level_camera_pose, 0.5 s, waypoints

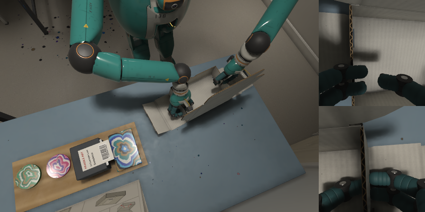R 127 731 235, 14 94 -30, -89 -1 -45, 0, tips 0 -13 131, 12 4 128, -12 4 130. L 303 680 366, -19 97 -12, -86 -23 -46, 12, tips 0 16 129, 12 -13 129, -12 -14 130. Base. Camera 742, 4 94 34, 100 -4 0
R532683309514594470411499455000t500500500i500500500m500500500 L576670342481597488414477454012t500500500i500500500m500500500 B500500500

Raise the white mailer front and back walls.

R526665311509598485411501454034t500482499i500521501m500521499 L576672342480597488414477455019i500494505m500492506
